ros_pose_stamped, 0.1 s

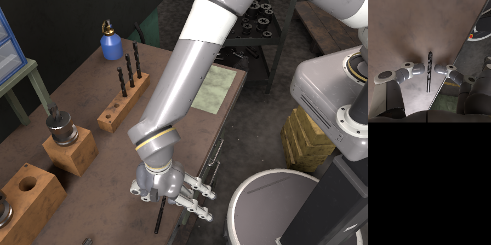R 38 577 862, -2 -1 -100, -53 -85 2, 20, tips 0 -23 157, 30 125 157, 0 20 159, -30 125 157. Camera -321 661 1614, 60 -24 -76, -37 -93 0
pose: {position: {x: 0.0378, y: 0.5770, z: 0.8624}, orientation: {x: 0.961, y: -0.275, z: -0.005, w: 0.009}}
gripper: {position: 0.0196}
thumb: {thumb_x: 0.0000, thumb_y: -0.0225, thumb_z: 0.1565}
index: {index_x: 0.0303, index_y: 0.1246, index_z: 0.1567}
middle: {middle_x: 0.0000, middle_y: 0.0204, middle_z: 0.1594}
ring: {ring_x: -0.0303, ring_y: 0.1246, ring_z: 0.1567}

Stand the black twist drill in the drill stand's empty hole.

pose: {position: {x: 0.0374, y: 0.5763, z: 0.8631}, orientation: {x: 0.961, y: -0.275, z: -0.005, w: 0.012}}
gripper: {position: 0.0206}
thumb: {thumb_x: 0.0000, thumb_y: -0.0233, thumb_z: 0.1579}
index: {index_x: 0.0303, index_y: 0.1249, index_z: 0.1564}
middle: {middle_x: 0.0000, middle_y: 0.0207, middle_z: 0.1599}
ring: {ring_x: -0.0303, ring_y: 0.1249, ring_z: 0.1564}
